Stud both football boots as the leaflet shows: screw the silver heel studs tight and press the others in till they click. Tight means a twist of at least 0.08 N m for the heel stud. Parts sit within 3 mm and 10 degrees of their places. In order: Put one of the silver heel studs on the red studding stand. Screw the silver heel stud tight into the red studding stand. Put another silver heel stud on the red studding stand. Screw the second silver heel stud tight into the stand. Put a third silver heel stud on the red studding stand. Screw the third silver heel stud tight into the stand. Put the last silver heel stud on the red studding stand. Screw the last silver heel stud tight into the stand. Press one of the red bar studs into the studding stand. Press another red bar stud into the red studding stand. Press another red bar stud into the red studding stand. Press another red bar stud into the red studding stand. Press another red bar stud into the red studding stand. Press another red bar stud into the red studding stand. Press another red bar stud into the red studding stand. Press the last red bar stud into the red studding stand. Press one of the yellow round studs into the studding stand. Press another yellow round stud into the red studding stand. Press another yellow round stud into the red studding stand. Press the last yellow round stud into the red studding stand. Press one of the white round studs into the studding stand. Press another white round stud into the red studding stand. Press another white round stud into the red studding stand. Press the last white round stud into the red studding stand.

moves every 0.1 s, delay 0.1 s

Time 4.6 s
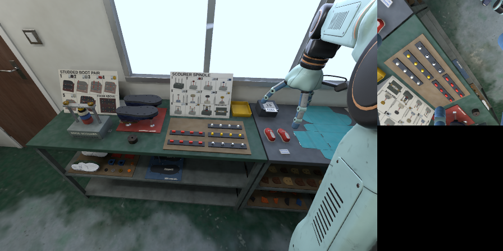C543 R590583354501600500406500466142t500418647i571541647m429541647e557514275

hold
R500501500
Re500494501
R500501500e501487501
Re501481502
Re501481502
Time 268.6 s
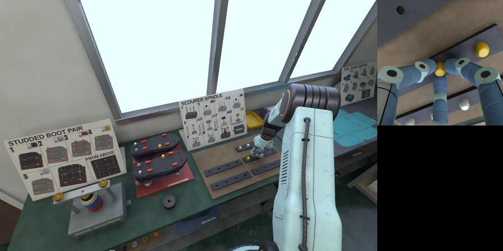C543 R602684381500600500423500564013t500485647i512507647m488507647e578559327

Rt500510494i485492491m514492491
Ri486492492
R500496500m513492493
R500490500
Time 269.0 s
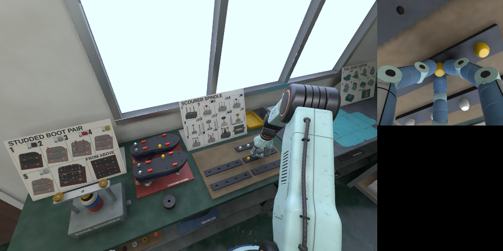C543 R602684381500600500423500564010t500486646i511506646m489506646e578559326

R498480500m512493493
R494473498
R481474495500502500500
R469478492500503500500
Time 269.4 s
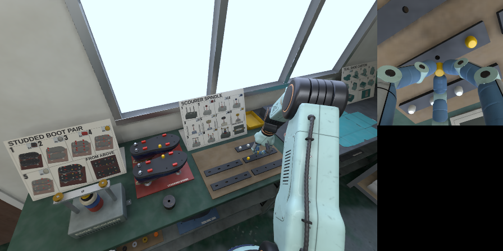C543 R598674381500600500424500565010t500486646i511506646m489506646e574551323

R461482491500503500500
R460485490499502500500
R460486490499502501500
R460486490500503501500
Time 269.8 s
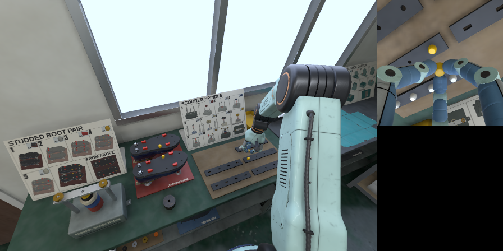C543 R581667376500600500427500568010t500486646i511506646m489506646e564542318

R459486490500503500500
R459486489499503500500
R459486489499503501500
R460487490499503501500
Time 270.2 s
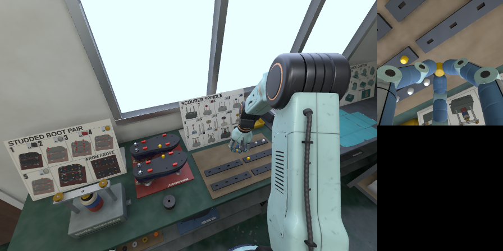C543 R563660372501600500430500571010t500486646i511506646m489506646e555535312

R460486490500503501500
R459485490500503500500
R460486490499503500500
R459486490499503501500
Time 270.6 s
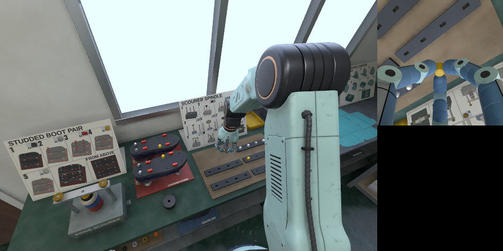C543 R545654368501600500433500575010t500486646i511506646m489506646e546530306

R459487490500503501500
R458487489500503501500
R459488489
R458490490499502500500
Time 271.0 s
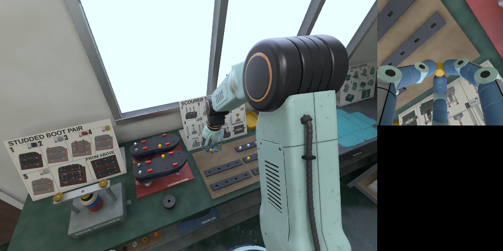C543 R527648363500600501436500577010t500486646i511506646m489506646e539526301

R458493490499503500500
R458495490500503501500
R458497489500503501500
R460500489500503501500
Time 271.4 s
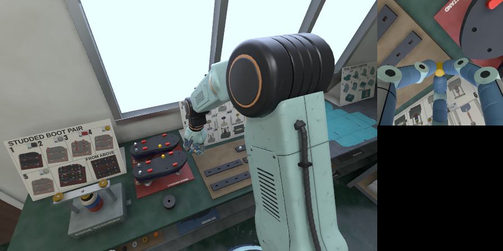C543 R508646359501600500440500580010t500486646i511506646m489506646e532526298

R469508492500502501500
R479514495500501500500
R490510498
hold
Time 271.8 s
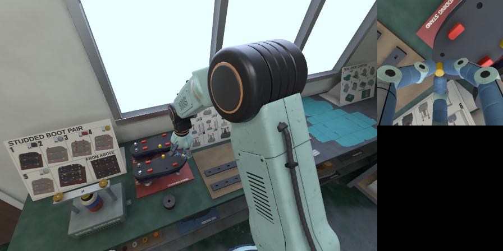C543 R498650356501600500442500581010t500486646i511506646m489506646e527528299

R500500500
R500500500500500501500
hold
hold
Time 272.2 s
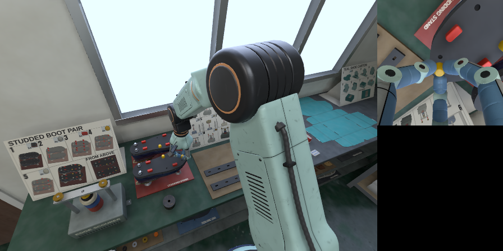C543 R498650356500600500442500581010t500486646i511506646m489506646e527528299

R499506498
R499512497
R499511498
R499508500
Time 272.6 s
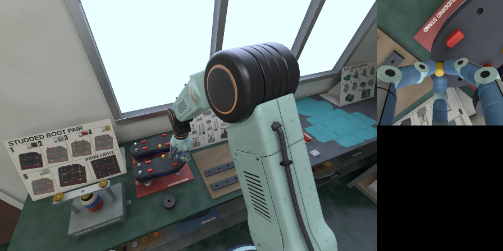C543 R498653355500600500442500581010t500486646i511506646m489506646e526530300

R500506500
R500505500
hold
hold
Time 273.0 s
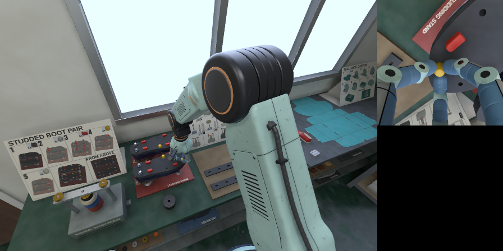C543 R497655355500600500442500581010t500486645i511506646m489506646e525531301

R500504500t500512494i484491490m514490491
R500507500t500518490i476487483m522486484
R500509500t500519489i475486482m523485483
R500510500
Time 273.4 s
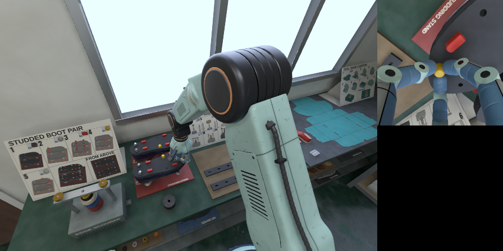C543 R497656356500600501442499581010t500486645i510506646m489506645e525531302

R500511500m525486482
R500510500
R500506500
R501503500
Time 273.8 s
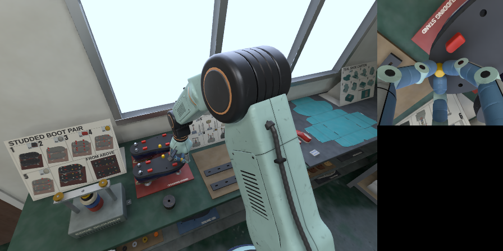C543 R497656356500600501442499581009t500487645i510506645m489506645e525531302

R501499500
R501497500
R500497500
Ri475485481
hold
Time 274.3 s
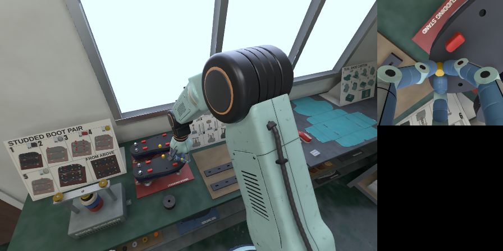C543 R497655355500600500442500581009t500486645i511506646m490506646e525531301

Rm524486482
Rt500514493i481489487m519489488
R501499500t500505498i493496497m507496497
R501500500t500499500i501501500m499501500
Rt500497500i502502500m498502500
R501498500t500497499i502501499m498501499
R503487500
R508477501t500501500
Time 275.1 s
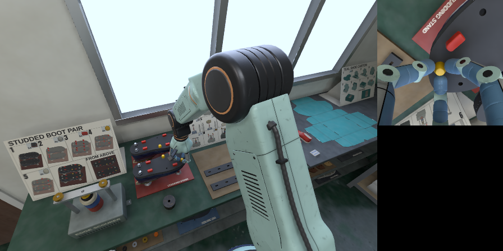C543 R498654355500600500442500581015t500483645i513508646m488508646e526529300

R527480506499498500500t500500501i503502501m497502501
R548488512499496500500t500499501m497502501
R558499515500496500500t500498501m497502501
R559506515500496499500
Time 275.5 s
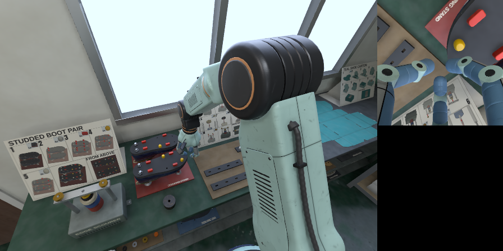C543 R513647359499600500439500579019t500483646i516509647m485509646e535526299

R558512514500495499500t500498500
R557517514500495499500t500499500m499500500
R558521514500496499500
R557522514501496499500
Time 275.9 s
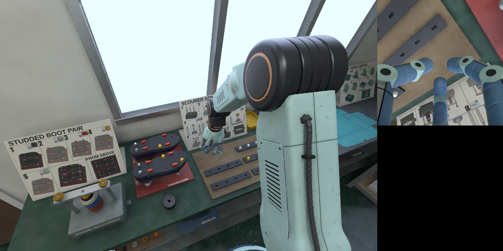C543 R538653365499600499434500575022t500481646i516509647m484510646e545529306

R558523514501495499500
R557523513500495499500
R556523514500495499500
R557523514501495499500
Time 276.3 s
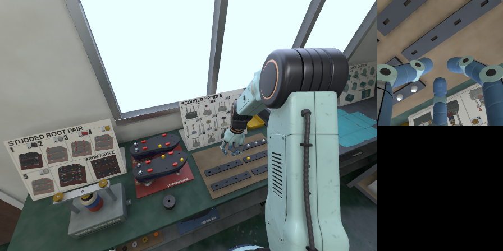C543 R563663370500600499428500570022t500481646i516509647m483510646e557537314

R557523514501496499500
R553523513501496499500
R536526509
R517526505500499499500
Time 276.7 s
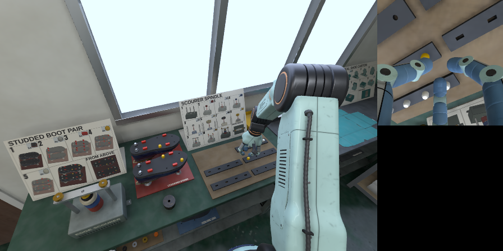C543 R586673376500600500424500565022t500481646i516509647m483509646e568547321

R506517502
hold
R500500500501500500500
hold
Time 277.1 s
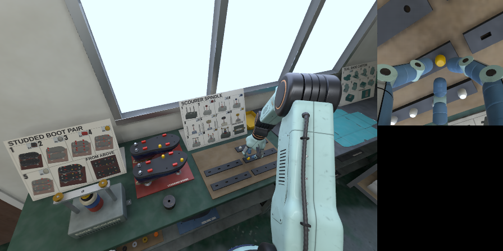C543 R589678377500600500424500564022t500481646i516509647m483509646e570550323

hold
R500508500
R500516500
R500515500
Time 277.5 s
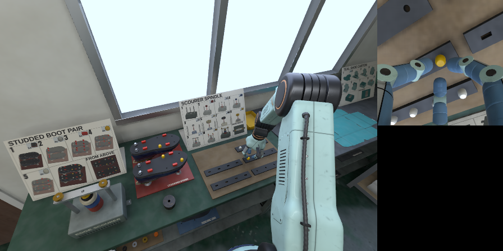C543 R589681377500600500424500564022t500481646i516509647m483509646e570553325

R500509500
hold
R500501500
hold
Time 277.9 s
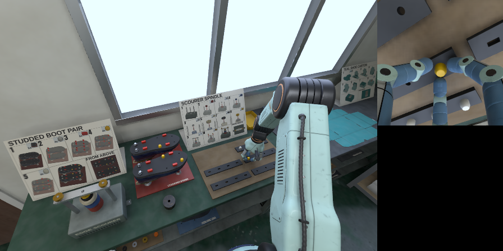C543 R589684377500600500424500564022t500481646i516509647m483509646e571554325

hold
Rt500504500i495497500m504498500
hold
Rt500504500i495497500m504498500
Rt500504500i495497499m504498500
Rt500504501i499500500m501500500
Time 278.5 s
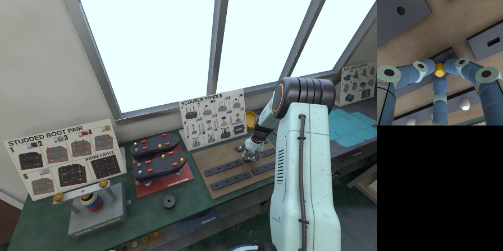C543 R589684377500600500424500564014t500485646i512507647m486508647e571554325

Rt500501499i496498498m503498498
Rt500505497i491495495m508495495
Rt500508494i486491491m513492492
R500498500t500510495i485491491m514492492
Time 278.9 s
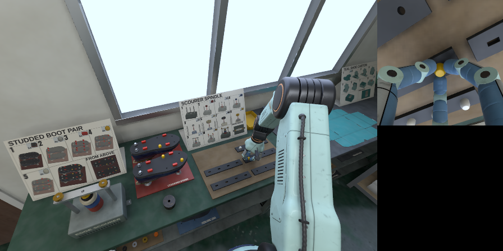C543 R589684377500600500424500564012t500486646i511506647m487507646e571554325

R500494500i486492492
R499486501t500509496
R497476501m513494493
R488472502500499500500
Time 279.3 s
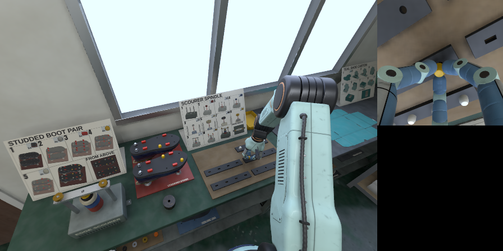C543 R589680377500600500424500565010t500487646i510506646m488506646e570550323

R474475504500498500500
R463481505499497500500
R458483507499497500500
R459486507500497500500
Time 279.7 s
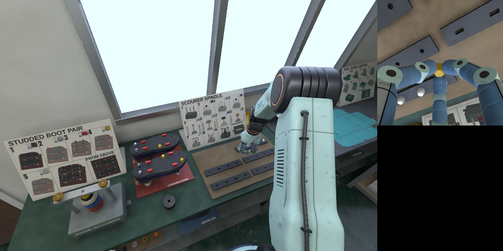C543 R577669379501600500421500562010t500487646i510506646m488506646e561544320

R459486507500497501500
R459485507500497501500
R458485507500497500500
R458486507500497500500
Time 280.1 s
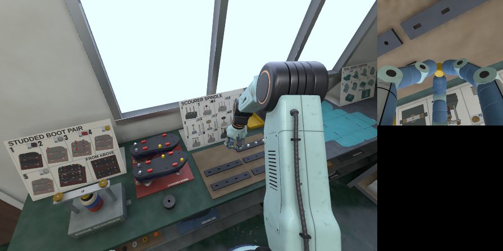C543 R559663382501600500419500558010t500487646i510506646m488506646e552541318

R458486507500497501500
R459486507500497501500
R459485507500496500500
R459485507499497500500
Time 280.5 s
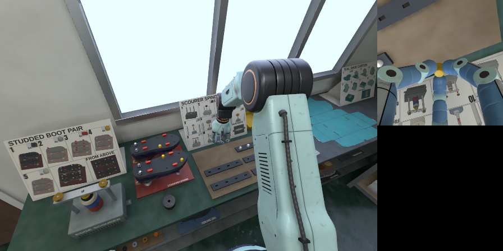C543 R540657385501600500416500554010t500487646i510506646m488506646e543540317

R458486506499497501500
R459487506500497501500
R458486507500497501500
R458488507500497500500
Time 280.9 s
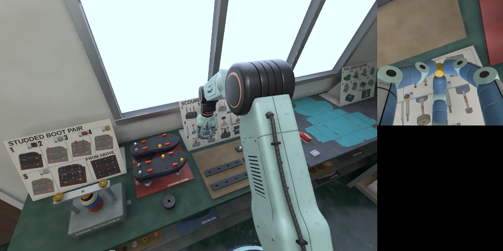C543 R522650388500600500414500550010t500487646i510506646m488506646e535542317

R458491507500497500500
R457493507500496501500
R456495507500496501500
R456497507500497500500
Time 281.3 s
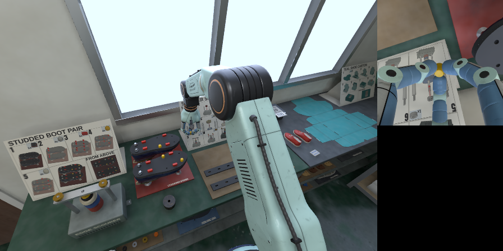C543 R503646392500600500411500546010t500487646i510506646m488506646e526547318

R456499508500497500500
R462504507
R473512504501498501500
R484513502
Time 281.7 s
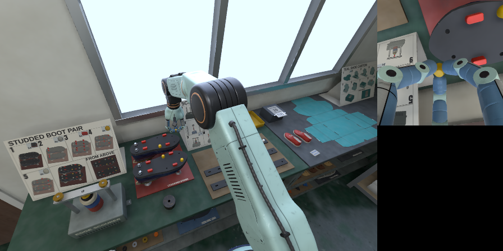C543 R486647395501600500409501542010t500487646i510506646m488506646e518555321

R494507501
hold
R500500500
hold
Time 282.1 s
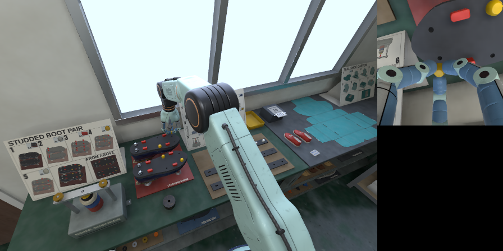C543 R483650395500600500409500542010t500487646i510506646m488506646e517557322

R500503500
R501510498
R501513498
R500510499
R500506500
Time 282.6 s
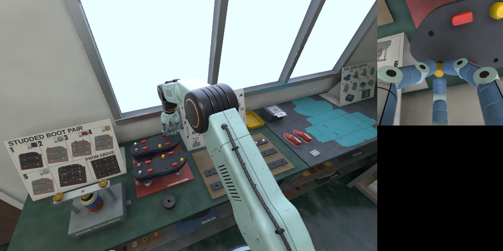C543 R483654395500600500409500542010t500487646i510506646m488506646e517558322

R500505500
hold
R500502500
hold
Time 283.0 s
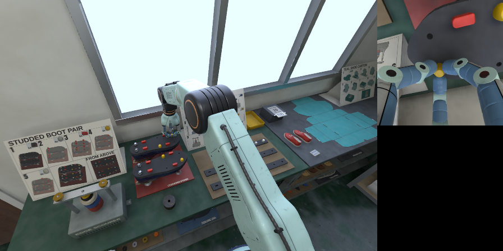C543 R483655395500600500409500542010t500487646i511506646m488507646e517558323

hold
R500504500t500512494i484491491m516493492
R501507500t500518489i477487484m523488485
R501509500t500519488i475486482m525487483
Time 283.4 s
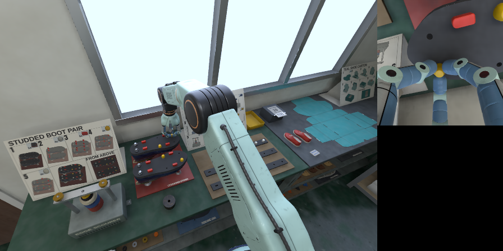C543 R483656395500600501409500542010t500488645i511506646m488507646e516558323

R500511500
Rt500518490
Rt500517490i475486481m525485482
R500506501
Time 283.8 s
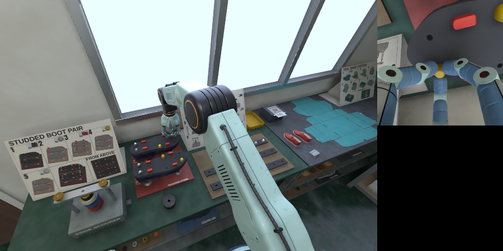C543 R483656395500600501409499542009t500488645i510506646m488507646e516559323

R500502501
R500499501
R500497501
hold
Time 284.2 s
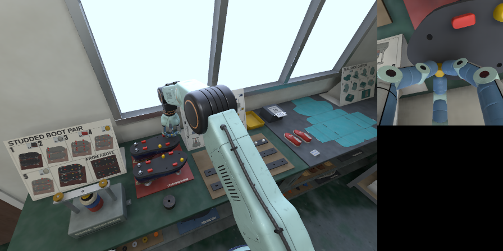C543 R483655395500600500409500542008t500488645i510505646m489506645e517558322

R501497500
Rt500518490m524487483
hold
Rt500514493i480489487m519490488
R500499500t500505498i493496497m507496497
R500500500t500499500i501500500m499500500
Rt500497499i502501499m497501499
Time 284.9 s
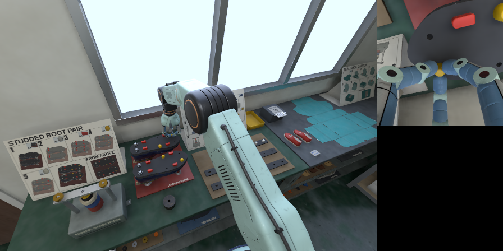C543 R483655395500600500409500542010t500487646i511506647m488507646e517558322

R501499500t500497499i502501499m497501499
R503487501
R509476501t500500501
R529479503t500499501i503502500m499501501
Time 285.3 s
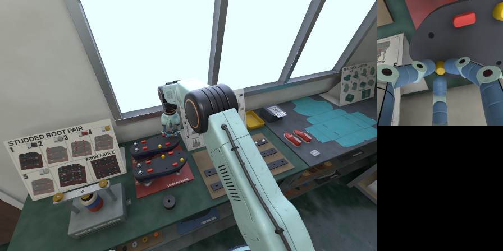C543 R484651395500600501409500542016t500484645i513507646m485508645e518555321

R550489506t500498501m499501501
R560498507t500497501i503502501m498501501
R562503507
R563507507m499501500
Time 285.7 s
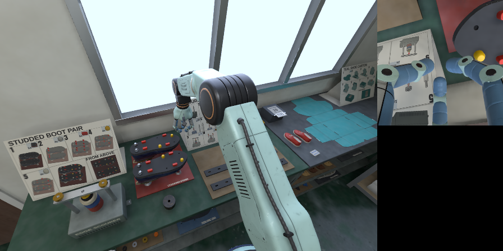C543 R505647397499600500409499542021t500482646i516509646m484509646e530549321

R562511507
R561513508i500501500
R562514508
R561514507
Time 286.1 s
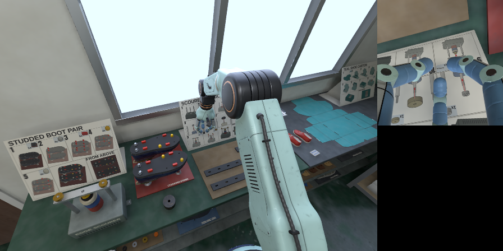C543 R533652400499600500409499542022t500481646i516509647m483510646e543550324

R561514507
R562514507
R560515507
R561514507
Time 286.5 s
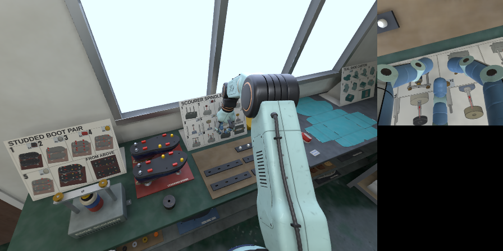C543 R560658403499600500409500541022t500481646i516510647m483510646e556555328

R560514507
R560514507500501499500
R561515507
R562515507
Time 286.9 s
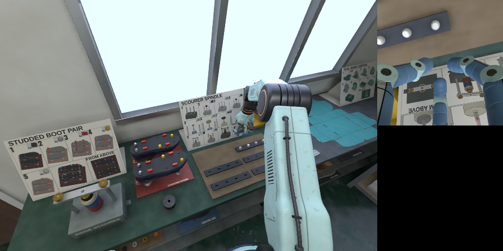C543 R587664406500600499409500542022t500481646i516510647m483510646e570565332

R561514507
R560514507
R556516507
R538521505501500499500
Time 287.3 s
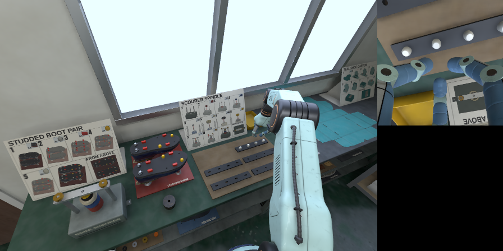C543 R614671409500600499409500542022t500481646i516510647m483510646e584583334

R520523502502500499500
R507515501
hold
R500501500
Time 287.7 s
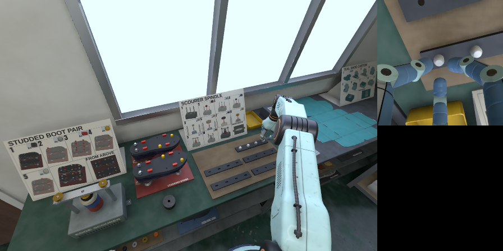C543 R622678410500600501409500542022t500481646i516510647m483510646e587590334

hold
R500502500
R500508500
R501515501
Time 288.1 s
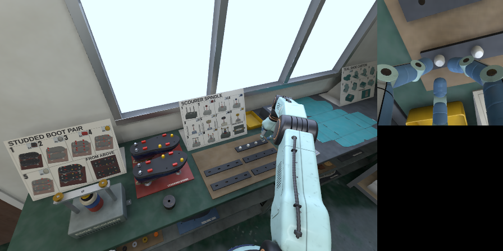C543 R622679410501600501409500542022t500481646i516510647m483510646e587591334

R501515501
R500510500
hold
R500501500
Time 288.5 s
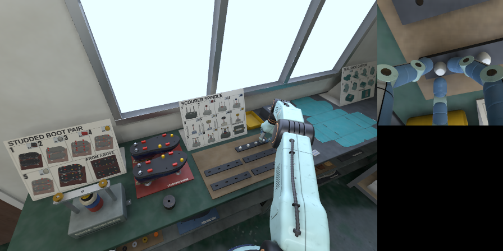C543 R622684410500600501409500542022t500481646i516510647m483510646e587595334

hold
hold
Rt500505500i496497500m504498500
hold
Rt500505500i496497500
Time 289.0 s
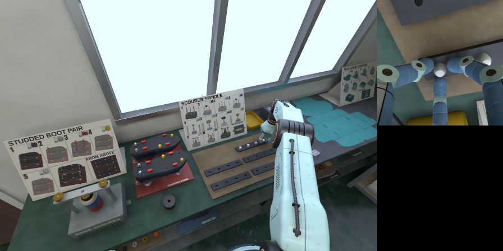C543 R622684410501600501409500542016t500485647i514508647m486508646e588595334

Rt500505500i495497500m504498500
Rt500501500i499500500m504498500
Rt500503498i495497497m504497497
Rt500507496i490494494m509494494
Rt500511494i486492491m513492492
